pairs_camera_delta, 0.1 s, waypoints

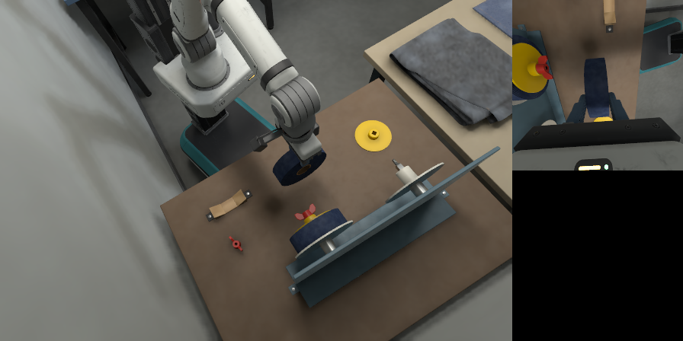R 103 -40 752, 16 35 92, -50 -78 38, 40. Camera 1729, -12 -37 -92

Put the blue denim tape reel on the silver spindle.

position x=+29 y=-3 z=+6 rotation rx=+3.6 ry=+4.8 rz=-2.2 grip=-40
